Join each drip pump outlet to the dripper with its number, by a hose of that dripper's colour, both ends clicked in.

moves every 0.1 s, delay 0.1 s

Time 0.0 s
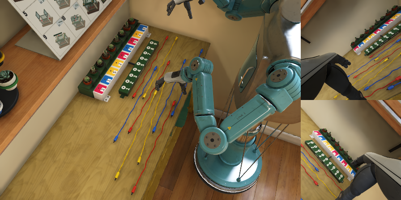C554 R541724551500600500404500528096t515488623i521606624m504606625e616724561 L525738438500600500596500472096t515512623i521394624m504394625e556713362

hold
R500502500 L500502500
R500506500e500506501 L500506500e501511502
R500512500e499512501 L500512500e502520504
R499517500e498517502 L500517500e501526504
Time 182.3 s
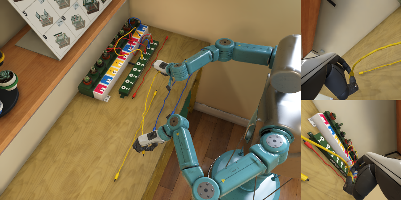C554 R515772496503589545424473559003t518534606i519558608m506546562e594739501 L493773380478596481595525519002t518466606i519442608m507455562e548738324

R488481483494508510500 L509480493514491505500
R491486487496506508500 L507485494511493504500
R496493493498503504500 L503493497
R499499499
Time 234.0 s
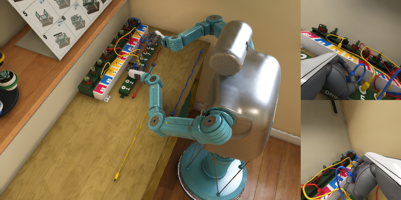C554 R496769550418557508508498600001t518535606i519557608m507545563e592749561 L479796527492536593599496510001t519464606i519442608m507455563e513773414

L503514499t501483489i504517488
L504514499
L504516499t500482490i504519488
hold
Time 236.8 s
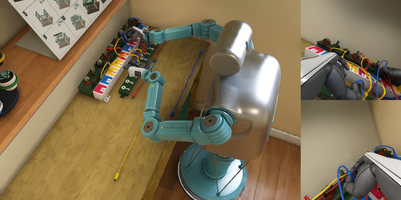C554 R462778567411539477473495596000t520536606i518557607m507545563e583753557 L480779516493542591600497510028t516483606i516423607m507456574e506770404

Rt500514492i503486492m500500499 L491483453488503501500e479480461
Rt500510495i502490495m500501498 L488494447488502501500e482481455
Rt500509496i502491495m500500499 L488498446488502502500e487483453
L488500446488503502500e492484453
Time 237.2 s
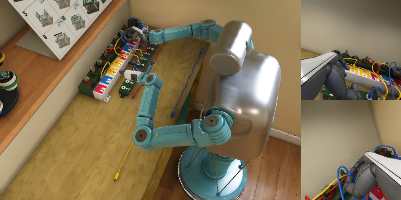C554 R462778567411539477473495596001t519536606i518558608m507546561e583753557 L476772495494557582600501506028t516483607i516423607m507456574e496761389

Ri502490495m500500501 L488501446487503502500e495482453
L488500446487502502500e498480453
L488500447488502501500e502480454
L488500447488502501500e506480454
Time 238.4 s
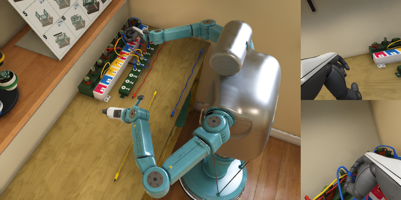C554 R462777567411539477473495596001t518536606i519558608m507545562e583753557 L460773426494590543599510493028t516483607i516423607m507456574e506737333

R500500500 L498500492498500500500
hold
hold
hold
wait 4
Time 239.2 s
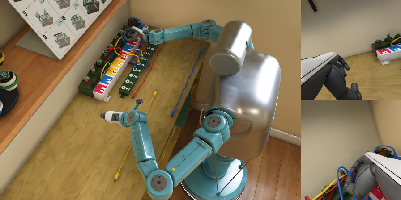C554 R462777567411539477473495596001t518536606i519558608m507545562e583753557 L459773422494591540599510492028t516483607i516423607m507456574e509735330

R503509491497500500500e503512497
R505518483494500501500e506520494
R504522486493500501500e505521492
R502519494494500501500e502518491
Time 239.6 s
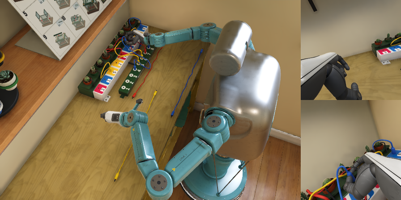C554 R463782562411537475473500596001t518536606i519558608m507545562e584757556 L459773422494591540599510492028t516483607i516423607m507456574e509736330

R501512499e501511494
Re500504498
R500501500
hold
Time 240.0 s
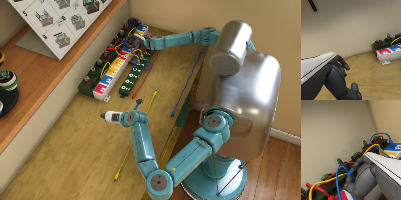C554 R464786562410536473473504596001t518536606i519558608m507545562e585762553 L459773422494591540599510492028t516483607i516423607m507456574e509735330

hold
R498500501
hold
R498502501
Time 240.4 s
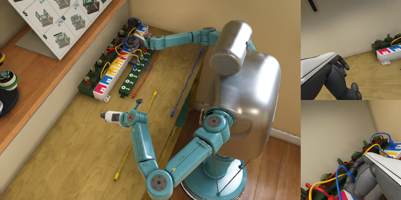C554 R463786562410536473473504596001t518536606i519558608m507545562e585762553 L459773422494591540599510492028t516483607i516423607m507456574e509735330

R499504500
R500506500
R500506500
R500506500t501511494i502488493
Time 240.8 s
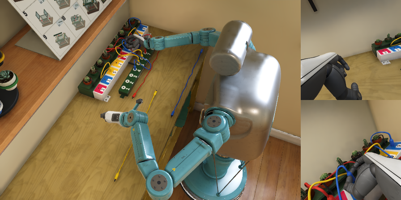C554 R463787562410535473473504596001t518536606i519558608m507545562e584763552 L460773422494591540599510492028t516483607i516423607m507456574e509735330

R500506500t501513493i502486492 L499501500
Rt500515491i500485490
Rt501517490i498484489
Rt502519489i503481487
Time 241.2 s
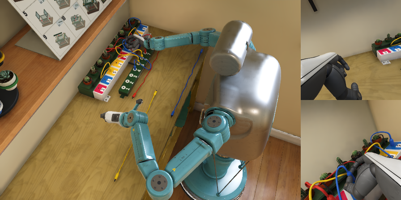C554 R463787562410535473473504596001t518536606i520558608m507545562e584763552 L459773422494591540599510492028t516483607i516423607m507456574e509735330

Rt502520488i503480486
hold
R501504500
R501501500
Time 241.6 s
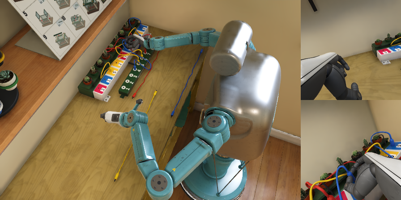C554 R463787562410535473473504596001t517536606i519558609m507545562e584763552 L459773422494591540599510492028t516483607i516423607m507456574e509735330

R501499500
R501498500
R501498500t503518489i503482487
R502499499t503514492i503485490
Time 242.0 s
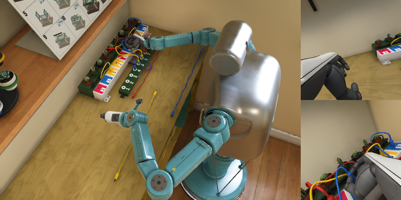C554 R463787562411536473473504596000t517536606i519557609m507545562e584762553 L459773422494591540599510492028t516483607i516423607m507456574e509735330

R502502499t502510495i502489493m500500499
R500503500t502509495i501490494
R499505500
R500506500i501490494m500500501
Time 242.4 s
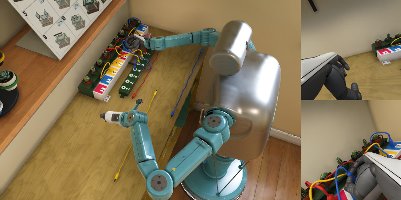C554 R463787562410536473473504596001t517535606i518557609m507545561e585763553 L459773422494591540599510492028t516483607i516423607m507456574e509735330

R501506500t502511495i503489494
Rt502513493i503487492
Rt502515492i502485491
R500504500t502517491i501484490
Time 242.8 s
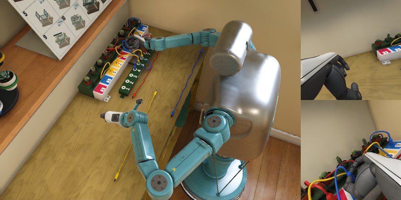C554 R464788562410536473473504596001t518535606i520557608m507546562e585763552 L459773422494591540599510492028t516483607i516423607m507456574e509735330

Rt502519490i504482488
Rt502520488i504481486
R501505499500500499500
R502507499500500497500
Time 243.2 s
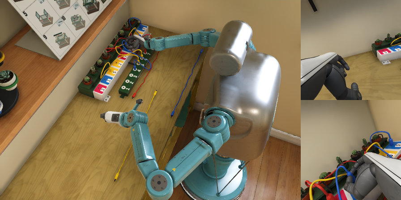C554 R463788562410536473473503596001t518536606i519557609m507546563e585764552 L459773422494591540599510492028t516483607i516423607m507456574e509735330

R504510500501500495500i504480486
R504512500502500494500
R503512499501500494500
R503514499
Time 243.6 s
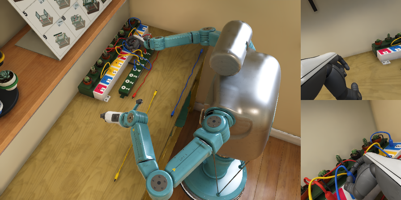C554 R464789562413541474473503596001t518536606i519558609m507546563e584762553 L459773422494591540599510492028t516483607i516423607m507456574e509735330

R503515499500500497500
R504517499
R504517499
R503515499
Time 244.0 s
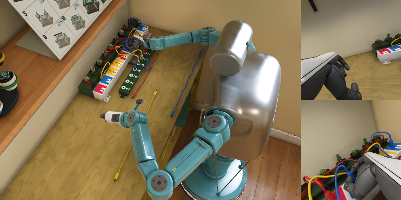C554 R464790562413542474473503596001t518536606i519558609m507546563e584761553 L460773422494591540599510492028t516483607i516423607m507456574e509735330

R503513500
hold
hold
R503507500503501492500
R503503500506501486500e493481506
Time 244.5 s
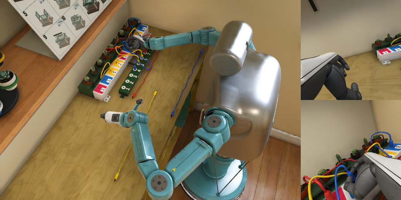C554 R464790562413543474472503596001t518536606i519558609m507546563e584761553 L459773422494591540599510492028t516483607i516423607m507456574e509735330

R503503500507501484500
R504503500507501485500
R504507501505500490500
R504510501
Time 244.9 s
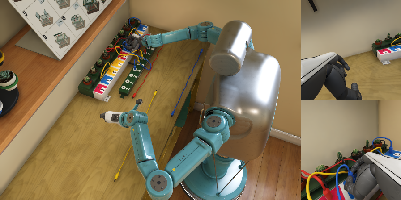C554 R464790562423561480474499596001t517536606i519558609m507546563e579754555 L459773422494591540599510492028t516483607i516423607m507456574e509735330

R504512501
R504514501
R504516501500501498500
R504517501
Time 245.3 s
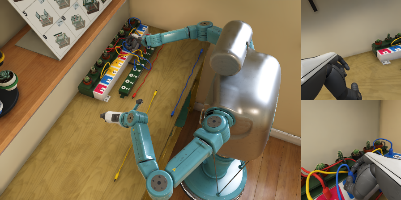C554 R464790562425563481473497596001t518536606i519558609m507546563e579754554 L459773422494591540599510492028t516483607i516423607m507456574e509735330

R504511501
R504509501
hold
hold
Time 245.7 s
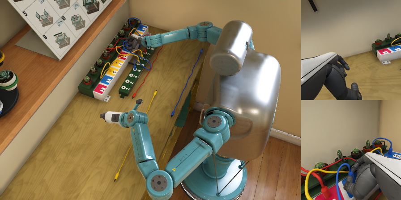C554 R464791562425563481474497596001t518536605i519558609m507546563e579754554 L459773422494591540599510492028t516483607i516423607m507456574e509735330

R502509500
hold
R501511501
R501513501
R502515500
R502515500
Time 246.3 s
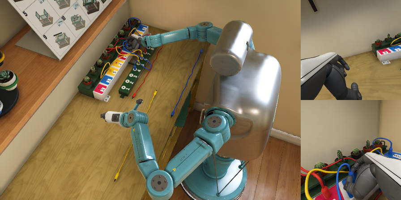C554 R464791562425563481474497596001t518536605i519558609m507546563e578754554 L460773422494591540599510492028t516483607i516423607m507456574e509735330

R502513500
R502511500
hold
hold
R502506500t501517491i503482488m500499501
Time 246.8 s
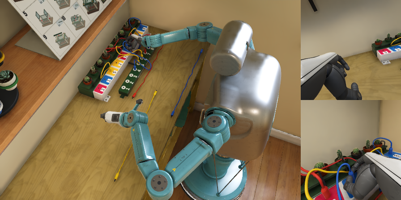C554 R464791562425563481474497596001t519536605i519558609m507546563e578755554 L459773422494591540599510492028t516483607i516423607m507456574e509735330

R502502500t500507496i501492494m500499505
R502501500t499496500i499505498m500498508
R503500500t499492502i499509499m500500506
R508494502t499490503i499509500m500500503e506493507
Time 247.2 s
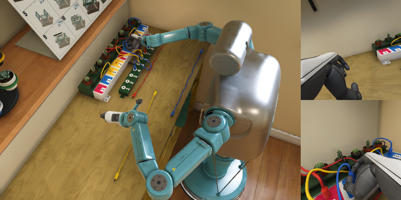C554 R464791562426564481474498596001t518535605i518559608m507544567e579754554 L459773422494591540599510492028t516483607i516423607m507456574e509735330

R513484504t499492502i499508500m500500505
R516471505t499497500i499505500
R516461504t500500499i500501500
R514457504i500499500
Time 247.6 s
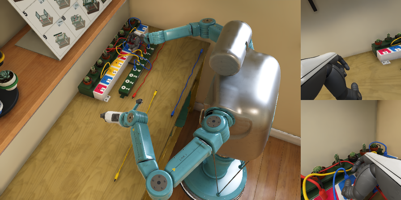C554 R469785563426564482474498597015t517526607i517569607m507544573e583750558 L459773422494591540599510492028t516483607i516423607m507456574e509735330

R511460503i500498500e511480509
R506476502
R502492500
hold
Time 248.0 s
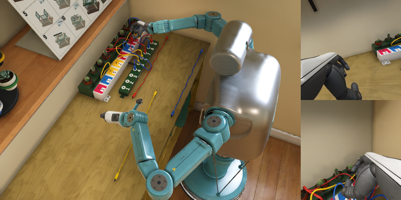C554 R474769564426564481474498597014t517527606i517568607m507544574e588743562 L459773422494591540599510492028t516483607i516423607m507456574e509735330

hold
R506500509505496495500t499496500i499503500 L503500514495506503500t500497500i500503500
R512501518509493490500t499491501i499509500 L505500527491511506500t501491500i501508500
R514502522511492487500i499508500 L506500533490513507500t500494500i500502500
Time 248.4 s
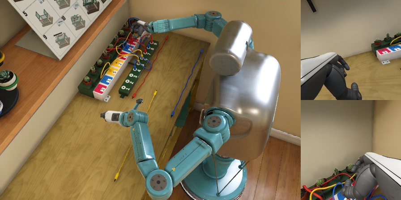C554 R475769565428567482472496596015t517526606i517568607m507544574e589742562 L460773424494592538599512488027t516482607i516424607m507456574e507736332

R514502521511492487500t499494500 L506500533490513507500t501493498i501507498m500500498
R513501520511491487500 L506500532489513507500t500501500i500503500m499500500
R514502521512491487500 L506500532489513508500t500501500i500504500
R514501521512491487500 L506500533490513507500t500500501i500503501m500500501e483498532
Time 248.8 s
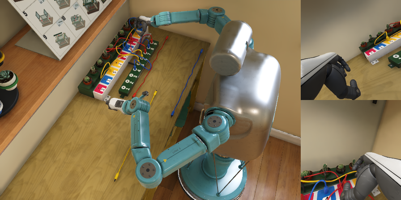C554 R482770575445582486459488590027t516518607i516576607m507544574e592737564 L462773437490596525593518467016t517474606i517431607m506456573e499738344

R514501521511492487500 L506500532490513507500t500497500e485496531
R513501521511492487500 L506500532490513507500i500501500e487496532
R514502521512492487500 L506500532490513507500t501491497i502509497m500500498
R514502520512492488500 L506500532490513507500t500499500i500501500m500500501
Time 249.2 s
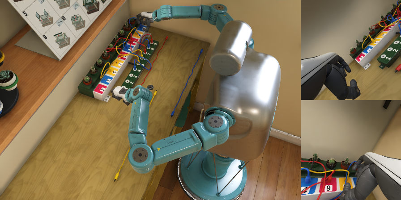C554 R489771584463593495445483581027t516517607i516576607m507544574e594734565 L465773451483598512582521447014t517474606i517434608m506456574e492737358

R514502520511491488500 L507500533490513507500t500497499i500504499m500500499
R513501521511491487500 L507500533490513507500t500502501i499496501m500500501
R513501521512492487500e501491500 L506500532490513507500
R513502520512492487500 L506500532490513507500t500502501
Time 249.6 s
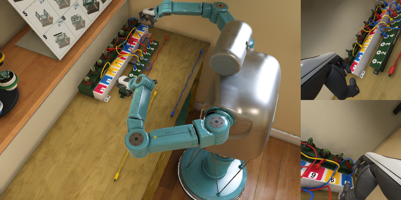C554 R496772594481598507431482570027t516517607i516576607m507544574e595731565 L468773464474596502567520429008t517470605i518437607m506456573e489736373

R514501520511492487500 L507500532490514507500i500499501
R514502520511492487500 L507501532490514507500e500490535
R513502520512491487500 L506500532490513507500e501489534
R513501520512491488500 L506500532490513507500e503490534
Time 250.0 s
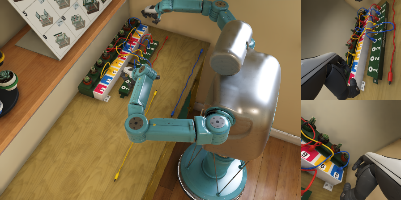C554 R502773603498597522420485558027t516517607i516576607m507544574e595729565 L470773478463593493549514414011t517472606i518434608m506456574e488732388

R514501520511492488500 L507500532490513507500
R514501521511492487500 L507500532490513507500
R512502519511492488500 L506500530491512507500
R507501511507495493500 L504500519494508504500
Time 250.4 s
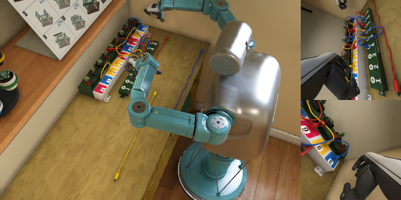C554 R509773612513591539411493545027t516517607i516576607m507544574e595728566 L473773492451586488531504405011t517472606i518434608m506456574e491728403

hold
hold
hold
R500501500 B499501500
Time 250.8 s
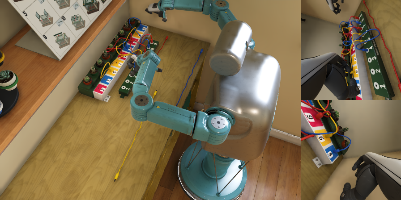C554 R511773615516588545409496541027t516517607i516576607m507544574e595728566 L474773496447584487524500403011t517472606i518434608m506456574e493727408

B493507500
B484517499
B477525498
B478525498
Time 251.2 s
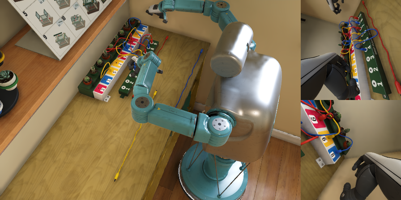C554 R513774612517588545409496541027t516517607i516576607m507544574e597728561 L475773493447584487524499403011t517472606i518434608m506456574e494727403

B485517499
hold
R499503503 L499502503
hold
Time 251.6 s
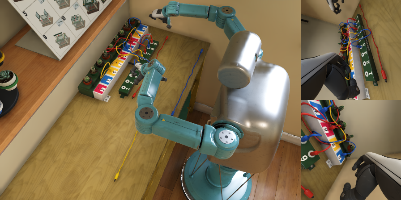C554 R517773601516588545409496541027t516517607i516576607m507544574e601728551 L479773482447584487523500403011t517472606i518434608m506456574e497727394

hold
hold
hold
hold
